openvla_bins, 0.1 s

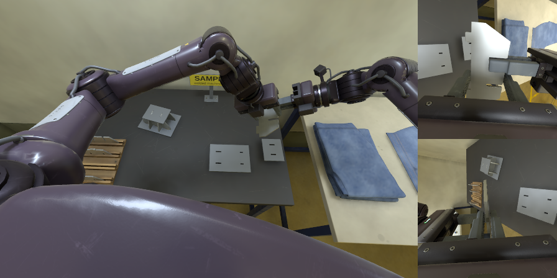R 199 -103 582, -82 14 55, 56 30 77, 11. L 183 -78 573, 56 30 77, 82 -13 -55, 59. Base. Camera 1625, 0 -50 -87

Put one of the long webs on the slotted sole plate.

128 128 128 128 128 128 1 128 128 128 128 128 128 115 128 128 128
